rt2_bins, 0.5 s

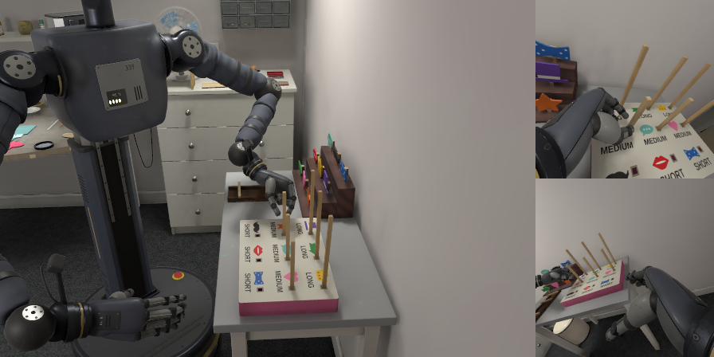R 545 -212 125, -39 80 -46, 88 47 8, 96, tips 15 -12 123, 21 106 124, 4 106 125, -13 107 122, -28 104 102. L 480 226 104, 63 -50 -59, -62 -78 -1, 5, tips 15 -32 124, 15 -62 125, 7 -43 71, -10 -41 65, -22 -40 58. Base. Camera 1164 -497 719, -64 62 -46, 70 71 -1

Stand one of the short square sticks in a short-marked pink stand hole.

0 128 128 128 128 128 128 0 128 128 128 128 128 128 128 128 128 128 128 128 128 128 128 90 142 129 161 165 130 255 128 121 126 129 134 126 128 128 128 128 129 127 128 128 128 128 128 128
